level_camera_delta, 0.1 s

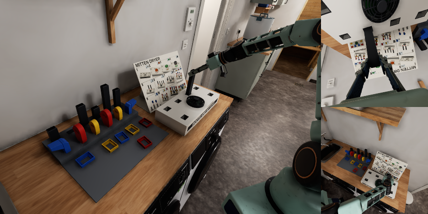R 231 378 905, -58 67 46, -62 0 -79, 33. Base. Camera 604, 5 58 81, 100 -9 0

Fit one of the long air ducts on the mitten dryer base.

R499503501499500499467 B500500500
